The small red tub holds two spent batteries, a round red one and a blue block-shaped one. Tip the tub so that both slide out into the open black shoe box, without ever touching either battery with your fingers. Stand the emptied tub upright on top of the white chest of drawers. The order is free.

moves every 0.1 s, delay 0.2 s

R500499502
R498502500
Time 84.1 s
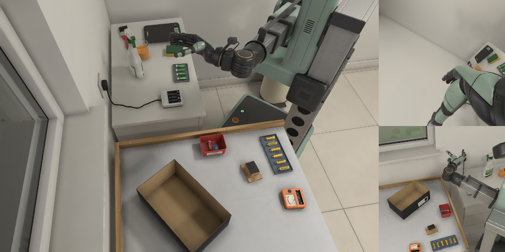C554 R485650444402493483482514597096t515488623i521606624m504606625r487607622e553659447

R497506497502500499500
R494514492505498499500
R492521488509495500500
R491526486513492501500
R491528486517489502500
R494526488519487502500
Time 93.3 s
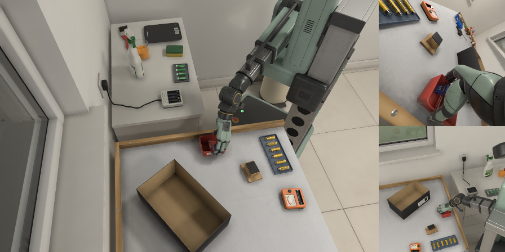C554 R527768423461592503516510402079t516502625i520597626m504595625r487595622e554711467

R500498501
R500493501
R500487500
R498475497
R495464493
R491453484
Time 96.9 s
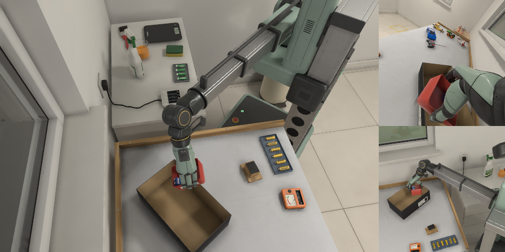C554 R499726366509599511513509401079t515502625i521597626m504596625r488595621e503675408

R491500490499516482500
R489501491498516481500
R489503492497516482500
R488505493496516482500
R488506494495516482500
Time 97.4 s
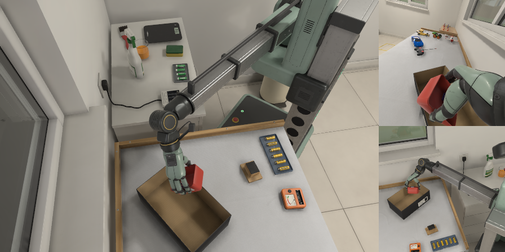C554 R496726361537593504492508401079t516502625i521597626m504595625r488595622e493678405

R488506495494516482500
R488505496493516483500
R487506499492516483500
R487506500492516483500
R487506501491516483500
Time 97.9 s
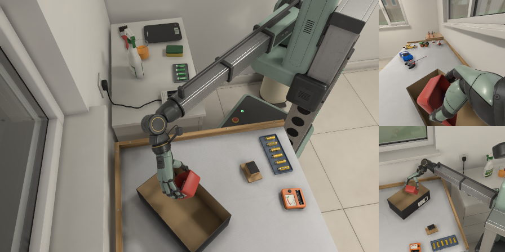C554 R492729357559580487471505404079t516502625i521597626m504595625r487595622e485687409

R488506502491516484500
R488505505489516485500
R489505507488515485500
R489504508487514484500
R489503509486511483500
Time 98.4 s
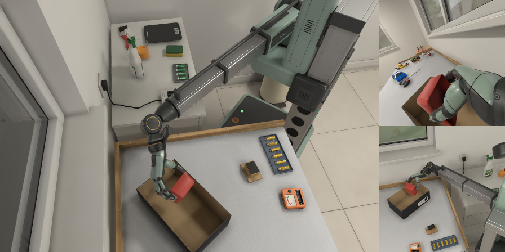C554 R487731356570561462451503413079t516502625i521597626m504595625r487595622e482699417

R488502511485508483500
R489501511485504483500
R489501511485502484500t501543494i500482502m501487499
R490501511486501485500
R491502510487500486500
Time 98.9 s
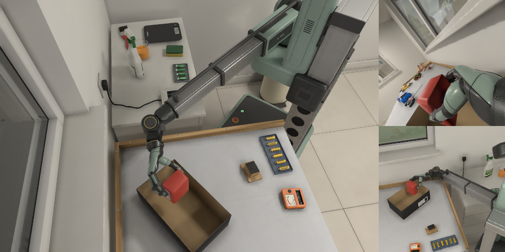C554 R483731359575533443440499420079t516502625i521597626m504595625r487595622e480713427

R492501509488500487500
R493502508488500487500
R493502508488500488500
R494503507490500489500
R495502506492500492500
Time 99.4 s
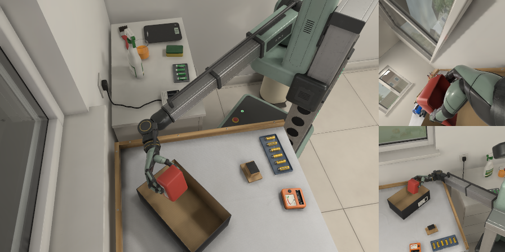C554 R479731362579507439439497421079t516502625i521597626m504595625r488595622e475726431

R497501504495500495500
hold
hold
hold
R500498501
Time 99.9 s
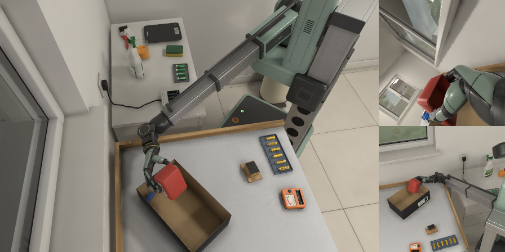C554 R478732364579494439439495421079t516502625i521597626m504595625r488595622e474734432

hold
hold
R501498501
hold
hold
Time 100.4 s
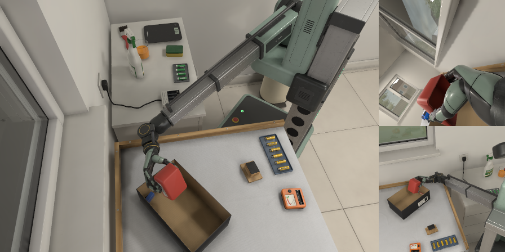C554 R478732364579494439439495421079t516502625i521597626m504595625r488595622e473734432

R499494504
R497489510501500500500
R493483522503499502500
R490481535505498505500
R487483544509496510500
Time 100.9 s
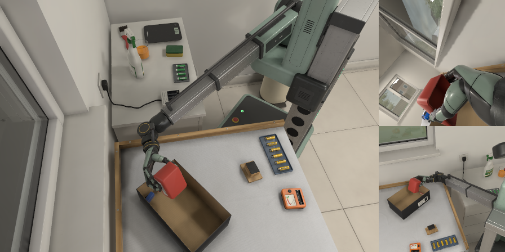C554 R477730365579494439439495421079t516502625i521597626m504595625r488595622e473733433

R486486549512495514500t500543494i500483502
R487489549514494517500
R487491548514493518500
R488493547514493518500
R488494545514493518500
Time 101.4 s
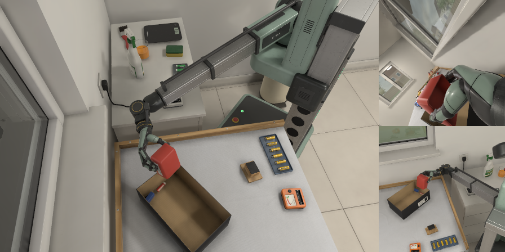C554 R472725383582516445444498417079t515502625i521597626m504596625r488595622e467719447

R489496545514493519500
R489496545514493519500
R490497545513493520500
R491497545513492520500
R492498545512492520500
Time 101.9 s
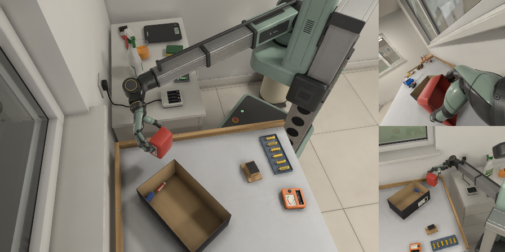C554 R467725403578548459453501412079t515502625i521597626m504596625r488595622e462703460

R492499545512493520500
R492500545512493520500
R493500545512493521500
R494501545511493521500
R494501545510493521500
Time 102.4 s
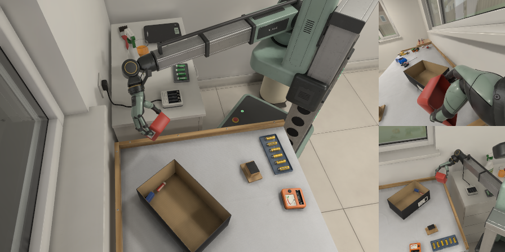C554 R463726422562575477461504408079t515502625i521597626m504596625r488595622e462690471

R494502546510493521500
R494503546510493521500
R495503545510493521500
R495504546509493522500
R495505546508493522500
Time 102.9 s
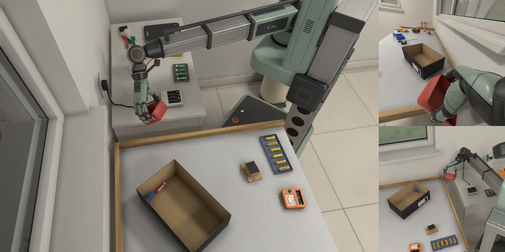C554 R460729441538592495468507405079t515502625i521597626m504596625r488595622e468682481

R496506547508493522500
R496506546508493522500
R496507547507493522500t502543494m500487500
R496508547507493523500
R496510548506493523500
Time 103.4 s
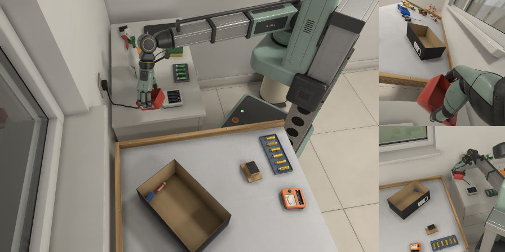C554 R456732461507599508475509404079t515502625i521597626m504596625r488595622e478680492

R496512550506493523500
R495514553505493522500
R493518557504492518500
R491521560503493513500
R490526557502494507500
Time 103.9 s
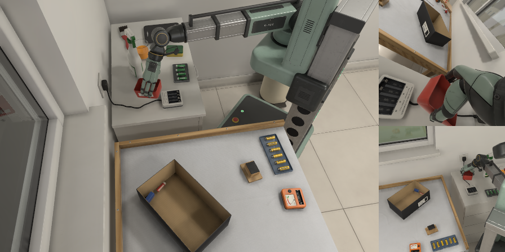C554 R453737482473595515482510402079t515502625i521597626m504596625r488595622e491684507

R491528550
R493530537500498501500
R495529526
R498526514
R499520507
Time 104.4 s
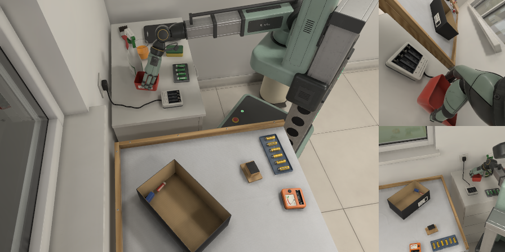C554 R449748502464592514488510401079t515502625i521597626m504596625r488595622e492694526

R500511503
hold
R501500501
hold
hold
hold
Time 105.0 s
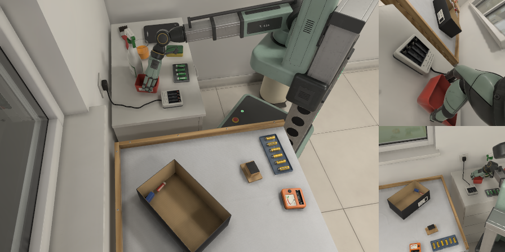C554 R448755505464592514488510401079t515502625i521597626m504596625r488595622e491701529

hold
R500500501
hold
hold
hold
Ri499484502
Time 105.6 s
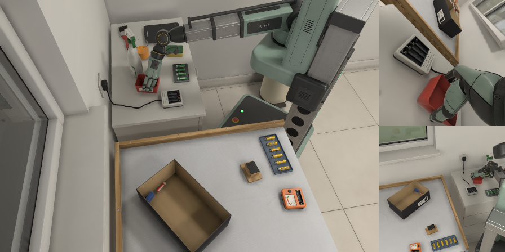C554 R448755505464592514488510401079t515502625i521597626m504596625r488595622e491701529

R500501501
R500504501
R500506501
R501506501
R501506501
R501506501
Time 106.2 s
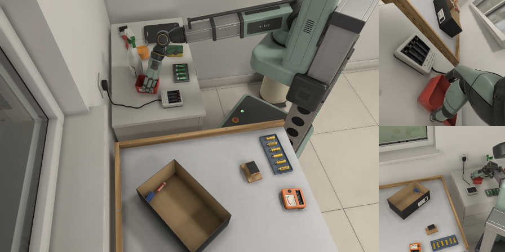C554 R448757505464592514488510401079t516503625i520597626m504596626r487595622e491702529

R500506501
R500499501
hold
hold
hold
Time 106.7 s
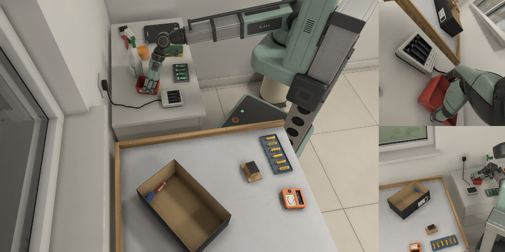C554 R448758505463592514488510401079t515503625i520597626m504596625r487595622e491704529

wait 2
Rt501538496i500486502m500488500r501493501
R500498501t500517500i500494501m500494500r500497500
Rt500499500i500500501m500500501r499500500
Ri500501500m500501500r500501500
hold
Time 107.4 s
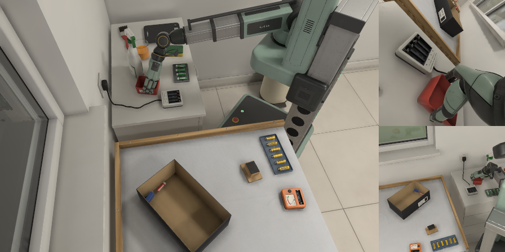C554 R448758505463592514488510401081t516502625i520598626m504596626r487596622e491704529

Rt500502501i500497501m500502500r500502500
Rt500503501i499500500m500503500r500502500
R500498501t500500501i500504499m500506500r500506500
R501494500t500493499i500505498m500508499r500509500
R503489500t500491498i501505499
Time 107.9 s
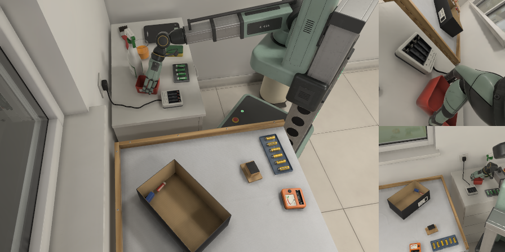C554 R448758505464592514488510401089t515496624i520601626m504599626r487598622e491704529

R507478498
R510468497t500497499i501502499
R514456495
R516448495
R517448495
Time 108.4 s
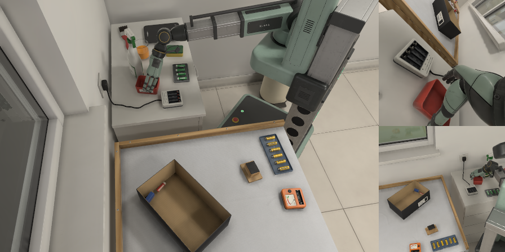C554 R450750504464592514488510401096t515487623i521606624m504606625r487606622e493699528

R514454496
R510466497
R507477498
hold
hold
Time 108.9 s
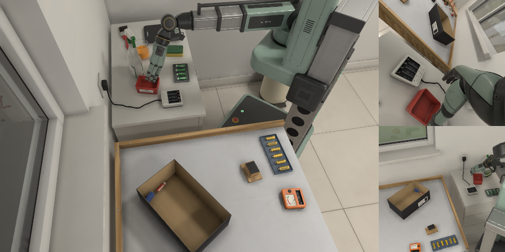C554 R456732502463592514488510401096t515487623i521606624m504606625r487606622e499683526

R500498501
hold
hold
hold
hold
hold
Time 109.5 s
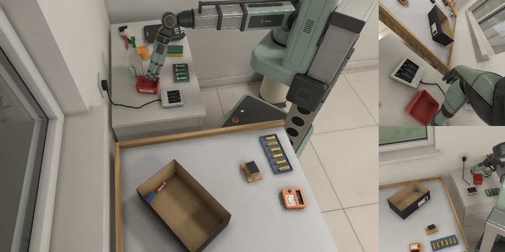C554 R457730501464592514488510401096t515487623i521606624m504606625r487606622e500680526

hold
hold
hold
hold
hold
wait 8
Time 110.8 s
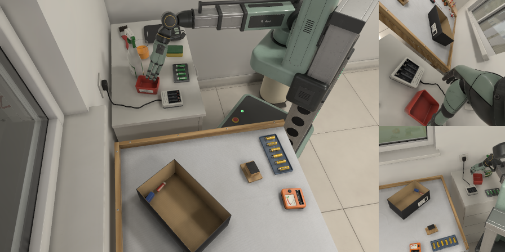C554 R457730501464592514488510401096t515487623i521606624m504606625r487606622e500680526

hold
hold
hold
hold
hold
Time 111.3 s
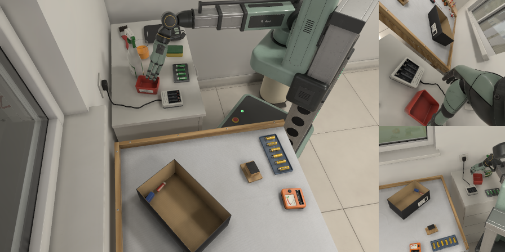C554 R457730501464592514488510401096t515487623i521606624m504606625r487606622e500680526

done
